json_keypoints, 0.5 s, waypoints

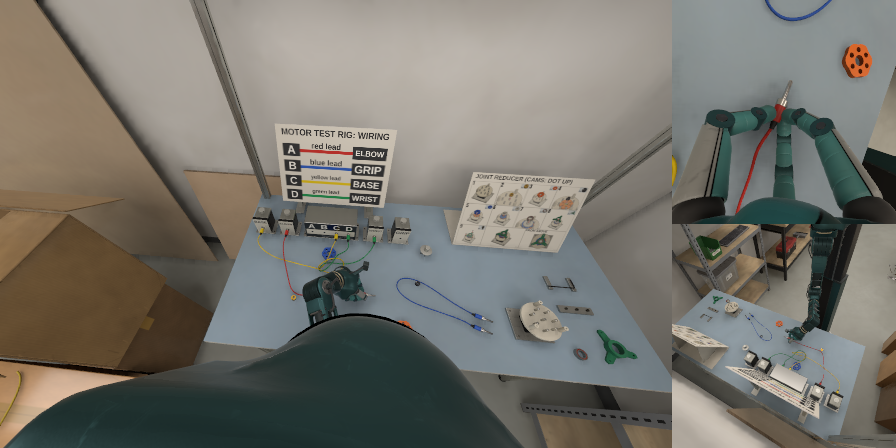R 376 13 32, 8 -54 -84, -99 -16 0, 4, tips 0 -20 150, 5 3 154, -5 3 154. Base. Camera 101 21 811, 57 17 -81, 29 -96 0
{"arm": {"points": [365.6, 77.5, 132.8, 387.6, 14.4, 32.4, 363.9, 10.6, 32.4], "thumb": [0.0, -19.6, 149.7], "index": [4.7, 2.7, 153.9], "middle": [-5.1, 2.9, 154.5]}, "base": [0.0, 0.0, 0.000]}

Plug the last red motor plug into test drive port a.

{"arm": {"points": [365.0, 77.1, 117.5, 402.2, 16.8, 16.9, 348.4, 8.3, 16.8], "thumb": [0.0, 2.2, 137.7], "index": [-31.5, -18.3, 118.6], "middle": [32.9, -18.6, 118.1]}}
